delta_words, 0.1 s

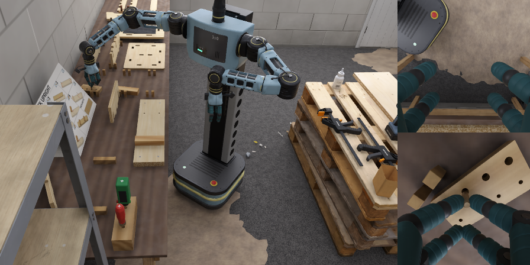R -569 1047 1649, 0 100 0, -69 0 72, 3, tips 19 -7 130, 19 13 130, -19 4 130, -19 -7 130. L 115 945 1251, 2 100 0, 7 0 -100, 54, tips 19 35 131, 19 -35 131, -19 -35 131, -19 35 131. Base. Camera 1105, 3 65 76, 100 -5 0

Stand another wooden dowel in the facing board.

R right 17 up 34 near 10 tipaway 0 close 3t500506497i500490496m500489495r500510495 L right 0 tipaway 0 open 1t500500500i500500500m500500500r500500500 B500500500
